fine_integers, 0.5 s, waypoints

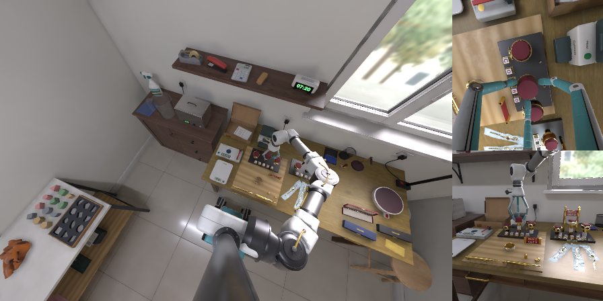R 613 -110 130, 0 0 -100, 75 -66 0, 54, tips 0 -33 200, 29 17 199, -29 17 200. Base. Camera 34 16 1259, 39 17 -91, 38 -92 0
61340,-10988,12988,-28637,-12895,19,5445,0,-3345,19957,2944,1677,19937,-2877,1724,19979,0,0,0

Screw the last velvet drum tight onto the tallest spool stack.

61442,-10897,13013,-22144,-22248,15,5468,0,-3301,19879,2892,1699,19939,-2901,1727,19979,0,1,0
